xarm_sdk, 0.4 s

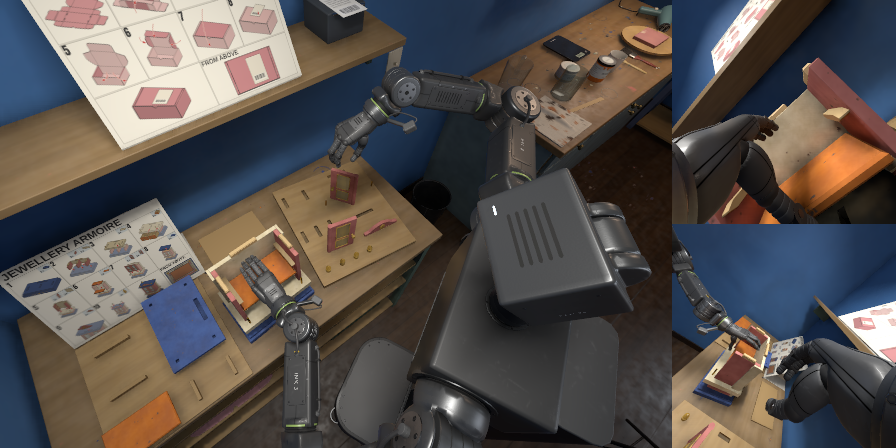R 437 -251 474, 12 18 -98, 55 81 21, 33, tips 12 17 104, 20 62 105, 5 62 105, -8 34 55, -18 33 50. L 533 25 225, 65 -26 -72, -67 26 -70, 81, tips 12 22 96, 18 -102 97, 3 -102 98, -10 -102 95, -23 -97 79. Base. Camera 221 258 1069, 22 -48 -85, -89 -46 4
right.set_servo_cartesian([437.5, -250.9, 473.7, 167.7, 0.1, 145.8])
right.set_gripper_position(343)
right.move_thumb(12.5, 16.8, 104.1)
right.move_index(20.1, 61.8, 105.3)
right.move_middle(5.4, 62.1, 105.4)
right.move_ring(-8.2, 33.7, 55.4)
right.move_little(-17.9, 32.6, 49.8)
left.set_servo_cartesian([532.9, 25.2, 225.5, -135.7, -0.1, -111.5])
left.set_gripper_position(850)
left.move_thumb(12.4, 22.3, 96.3)
left.move_index(17.6, -101.6, 96.9)
left.move_middle(3.3, -101.7, 98.0)
left.move_ring(-10.4, -102.1, 94.9)
left.move_little(-23.3, -97.1, 78.7)
base.move(0.0, 0.0, 0.0)

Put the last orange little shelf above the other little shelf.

right.set_servo_cartesian([437.5, -251.0, 473.6, 167.7, 0.1, 145.8])
right.move_thumb(12.5, 16.5, 104.1)
right.move_index(20.3, 61.7, 105.1)
right.move_middle(5.0, 62.5, 105.6)
right.move_little(-17.7, 32.6, 49.8)
left.set_servo_cartesian([527.9, 29.9, 244.9, -135.7, -0.1, -111.5])
left.move_thumb(12.4, 22.2, 96.3)
left.move_index(17.6, -101.2, 96.5)
left.move_middle(3.4, -101.4, 98.2)
left.move_ring(-10.4, -102.2, 94.9)
left.move_little(-23.7, -98.4, 77.2)
base.move(-0.1, -0.1, 0.0)
